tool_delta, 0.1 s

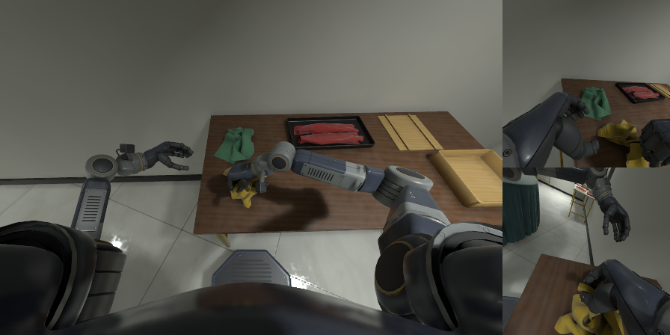R -53 571 267, -14 97 -18, -94 -8 32, 0, tips 16 44 122, 21 56 125, 4 56 124, -13 52 122, -28 55 109. L -234 502 355, 78 62 0, 0 0 -100, 51, tips 15 -14 124, 21 -80 125, 4 -80 125, -13 -81 121, -27 -82 110. Base. Head 0 57. Camera 674, 0 84 54, 100 0 0

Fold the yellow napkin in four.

R497497481497505505500t501506498i500495498m500499499r500500500l500500500 L500500500500500500501t500500500i500500500m500501500r500500500l500501500 B500500500
